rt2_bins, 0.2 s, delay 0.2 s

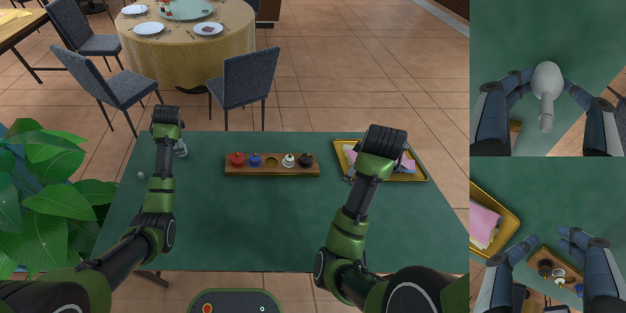R 487 -393 137, 0 0 -100, -74 68 0, 28, tips 0 -23 145, 12 22 146, -12 22 147. L 684 229 58, 0 0 -100, 96 27 0, 41, tips 0 29 145, 12 -29 147, -12 -29 147. Base. Head 0 52. Camera 110 0 727, 61 0 -79, 0 -100 0

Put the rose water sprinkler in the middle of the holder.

0 128 128 128 128 128 128 198 128 128 128 128 128 128 128 128 128 135 101 134 128 128 123 202 128 128 128 128 128 128 128 128 128 128 128 128 128 128
